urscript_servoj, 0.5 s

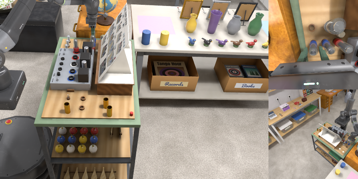R joints -50 60 47 0 73 49, 550 478 86, 0 0 -100, 2 -100 0, 40. Torso joints 429. Base. Camera 713 -1134 1068, 7 73 -68, 100 -3 7
servoj([-0.8679, 1.0557, 0.8140, -0.0003, 1.2679, 0.8518])
rq_move(163)
set_torso([0.429])
set_base([0.000, 0.000, 0.0000])

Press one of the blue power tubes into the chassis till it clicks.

servoj([-0.8689, 1.0571, 0.8119, -0.0002, 1.2701, 0.8527])
rq_move(218)
set_base([0.000, 0.000, -0.0001])
